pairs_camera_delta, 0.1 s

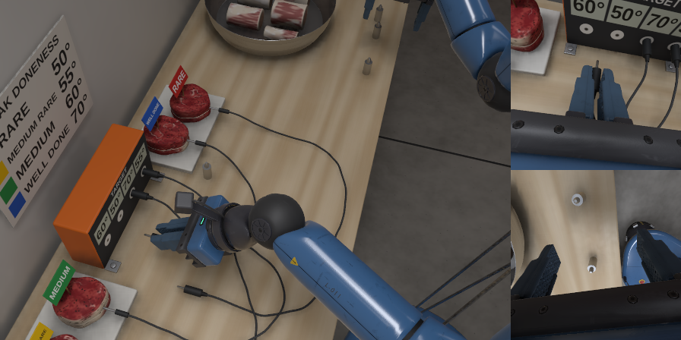R 282 -316 1158, -6 51 86, 96 26 -8, 94. L -144 105 888, -77 16 62, 29 -77 57, 11. Base. Camera 848, 1 -59 -81

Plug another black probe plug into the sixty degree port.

R: position x=+0 y=+0 z=+0 | L: position x=-22 y=+15 z=-3 rotation rx=-0.1 ry=-0.2 rz=-0.1 grip=-11 | base forward=+0 left=+0 turn_left=+0.0
